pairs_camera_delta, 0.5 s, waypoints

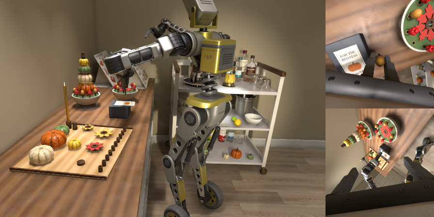R -81 -481 1695, -47 80 -36, 62 60 51, 110. L -235 -136 1435, -14 88 46, 52 -33 78, 21. Base. Camera 520, 4 -94 -34

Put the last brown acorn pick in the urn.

R: position x=+0 y=+0 z=+0 rotation rx=-0.1 ry=+0.0 rz=+0.0 | L: position x=+12 y=-34 z=+101 rotation rx=-1.7 ry=+0.0 rz=+2.9 grip=-3 | base forward=+0 left=+0 turn_left=+0.0
